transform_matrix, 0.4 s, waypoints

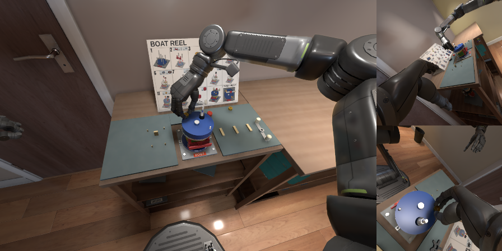R 488 -99 131, -2 -6 -100, -30 95 -5, 10, tips 13 34 124, 25 58 126, 6 59 125, -10 40 58, -21 40 53. L 389 345 186, 21 -45 -86, -37 78 -50, 96, tips 15 12 123, 21 -106 124, 4 -106 125, -13 -107 122, -28 -104 102. Base. Head -13 40. Camera 157 -18 460, 63 -17 -76, -22 -97 4
right matrix: -0.953 -0.302 -0.019 0.488 -0.300 0.952 -0.058 -0.099 0.035 -0.049 -0.998 0.131; gripper: 0.010; thumb: 0.013 0.034 0.124; index: 0.025 0.058 0.126; middle: 0.006 0.059 0.125; ring: -0.010 0.040 0.058; little: -0.021 0.040 0.053
left matrix: -0.906 -0.366 0.213 0.389 -0.424 0.784 -0.454 0.345 -0.001 -0.502 -0.865 0.186; gripper: 0.096; thumb: 0.015 0.012 0.123; index: 0.021 -0.106 0.124; middle: 0.004 -0.106 0.125; ring: -0.013 -0.107 0.122; little: -0.028 -0.104 0.102
base: 0.000 0.000 0.000
head: -0.227 0.697

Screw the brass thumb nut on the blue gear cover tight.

right matrix: -0.870 0.492 -0.014 0.487 0.492 0.869 -0.053 -0.098 -0.014 -0.053 -0.999 0.130; gripper: 0.000; thumb: 0.018 0.053 0.117; index: 0.021 0.046 0.121; middle: 0.006 0.050 0.121; ring: -0.010 0.041 0.057; little: -0.022 0.041 0.051
left matrix: -0.906 -0.366 0.214 0.389 -0.424 0.784 -0.454 0.345 -0.002 -0.502 -0.865 0.186
head: -0.230 0.697
